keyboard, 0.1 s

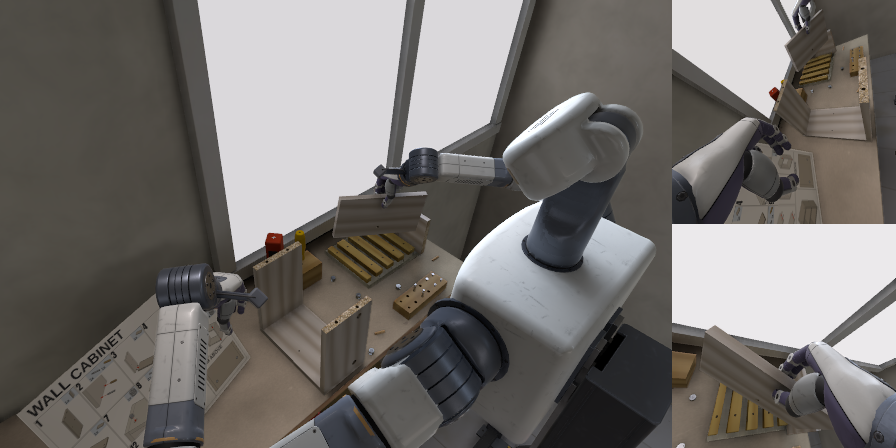R 159 765 1030, -13 99 4, -29 -7 96, 10, tips 15 34 124, 23 60 125, 6 59 125, -10 42 56, -22 42 51. L -176 712 566, 1 100 0, -12 0 -99, 36, tips 15 -21 124, 24 -73 126, 7 -73 125, -10 -40 66, -22 -39 59. Base. Camera 1031, 2 64 77, 100 -4 0

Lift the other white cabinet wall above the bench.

R> a3 r5 s7 q4 x10 L> x1
